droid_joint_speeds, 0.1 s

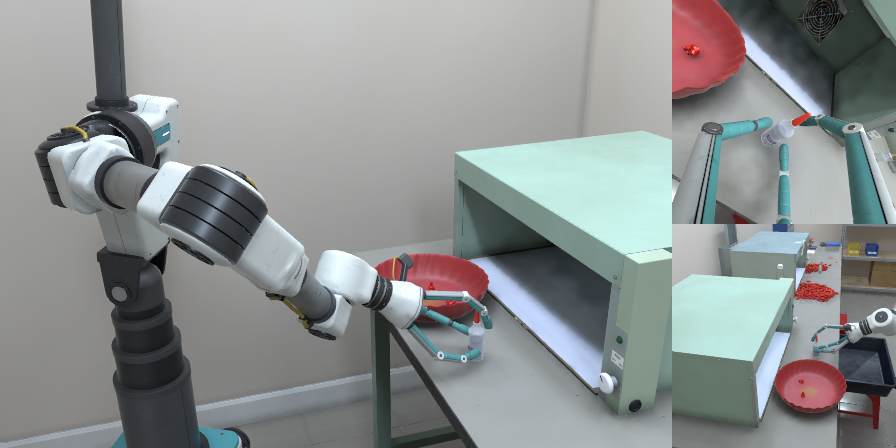R joints 104 37 -142 114 -13 -44 -160, 681 -40 48, 77 35 -53, 52 -83 21, 44, tips 0 -27 199, 25 14 199, -26 15 199. Torso joints 263. Camera 676 -1101 685, -21 91 -37, 98 21 -4

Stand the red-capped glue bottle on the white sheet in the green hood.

[0.00, 0.00, 0.00, 0.00, 0.00, 0.00, 0.00, 0.80, 0.000, 0.017, 0.000, -0.013, -0.005, 0.000, 0.012, -0.011, 0.000, 0.000]
